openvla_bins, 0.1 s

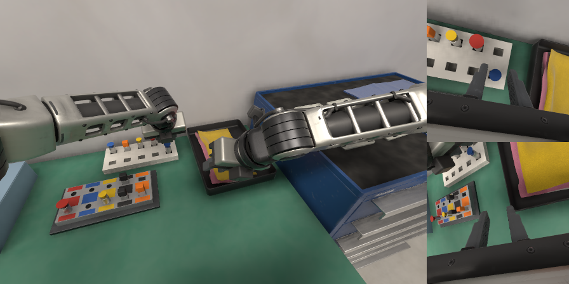R 3 57 454, -50 32 81, 87 15 47, 29. L -148 -14 614, -16 31 94, 96 -19 22, 33. Base. Head -20 40. Camera 466, 0 -77 -64

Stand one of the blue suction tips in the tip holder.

128 128 128 128 128 128 67 127 131 130 128 128 128 77 128 128 128 128 128
